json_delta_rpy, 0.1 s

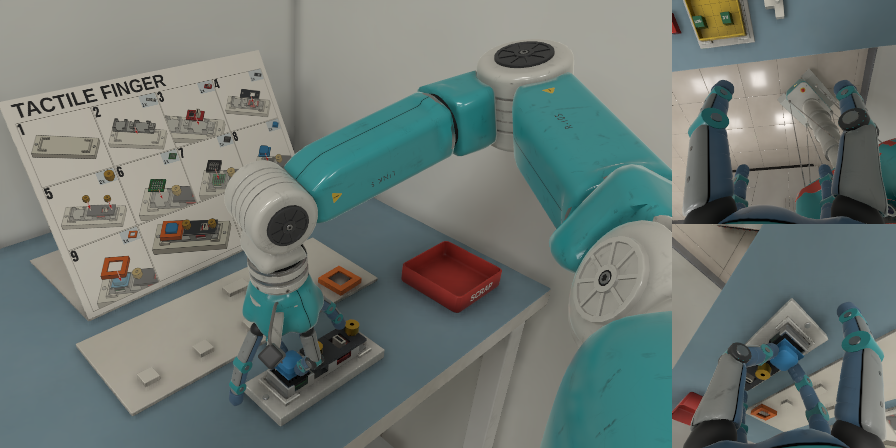R 311 -466 53, -6 -13 -99, 78 -63 3, 20, tips 0 -17 123, 75 0 122, 0 16 123, -76 0 122. L 416 -49 260, 0 0 -100, 0 -100 0, 126, tips 0 73 123, 73 0 123, 0 -73 123, -73 0 123. Camera 208 36 536, 10 -85 -51, -99 -14 4

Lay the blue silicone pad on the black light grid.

{"right": {"position": {"x": 0.3, "y": 0.0, "z": -1.7}, "rotation": {"roll": -0.3, "pitch": 0.0, "yaw": 0.0}, "grip": 0.04}}
